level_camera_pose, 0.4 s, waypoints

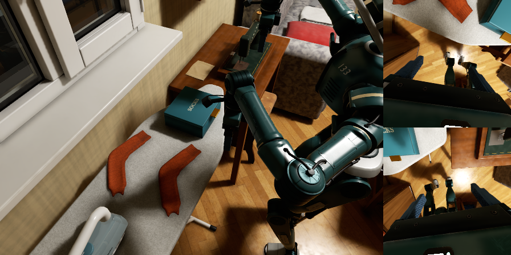R 276 592 997, 0 100 0, 30 0 95, 110. L 125 689 603, 0 100 0, 30 0 95, 110. Base. Camera 1762, 0 74 67, 100 0 0
R569648499500600500530500595110 L531672401500600500530500595110 B500500500

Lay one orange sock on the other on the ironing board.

L531672400500600500530500595110 B515533488
